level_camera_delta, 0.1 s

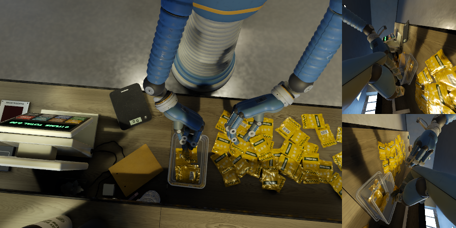R 66 968 87, -6 65 -76, 100 1 -7, 0, tips 27 72 197, 29 99 199, 11 72 101, -19 69 90. L 303 957 128, -14 64 -75, 99 9 -11, 30, tips 26 -47 198, 37 -102 200, 7 -103 200, -22 -104 194. Camera 1124, 0 97 23, 100 0 0

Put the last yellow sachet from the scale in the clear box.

R527500473498505500501t501516494i502484495m500500500r500500500 L500500500500500500501t500500500i500500500m500500500r500500500
